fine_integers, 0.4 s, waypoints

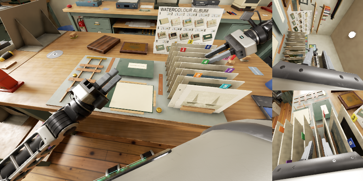R 357 -467 181, 33 62 -71, 88 -47 0, 30. L 361 -44 207, 41 -87 26, -22 18 96, 30. Base. Head -20 52. Camera 111 -26 434, 58 -21 -79, -34 -94 0
35735,-46703,18140,-22216,-13344,-9198,3000,36128,-4390,20735,13065,2090,4821,2985,0,0,0,-3496,9066

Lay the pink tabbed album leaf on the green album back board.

35745,-46717,16256,-22105,-13394,-9210,3000,36112,-4403,20811,13044,1982,4882,2985,-1,0,9,-3494,9064
